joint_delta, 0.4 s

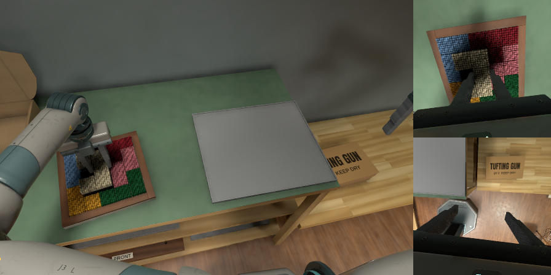R joints 100 58 -76 128 -72 104 -108, 449 -287 269, 0 0 -100, 0 -100 0, 128. L joints 88 76 -96 94 -91 82 -148, 538 574 72, 0 0 -100, 24 -97 0, 43. Torso joints 635. Base. Camera 78 331 813, 58 -11 -81, -13 -99 4

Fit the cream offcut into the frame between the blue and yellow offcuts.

R503499501498503502500500 L521498458500504478502490 T497 B500500500
